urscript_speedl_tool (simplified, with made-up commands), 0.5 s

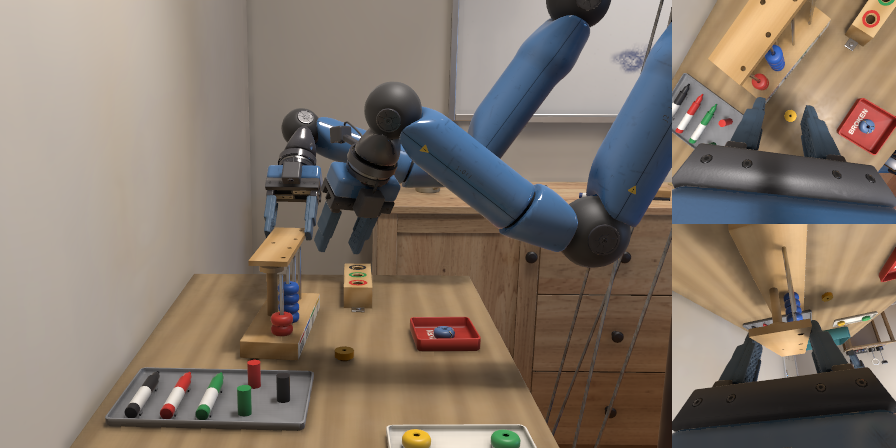R -81 298 1246, -7 72 -69, 99 0 -11, 58. L 5 271 1063, -31 88 34, 90 17 39, 46. Base. Camera 1213, 0 22 97, 100 0 0

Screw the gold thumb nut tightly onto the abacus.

right: speedl(in_tool([0.004, 0.000, 0.012, 0.00, 0.00, -0.02]), a=5)
right: rq_move(129)
left: speedl(in_tool([-0.079, 0.032, 0.130, -0.31, -0.48, 0.36]), a=5)
left: rq_move(131)
set_base([0.000, 0.000, 0.000])
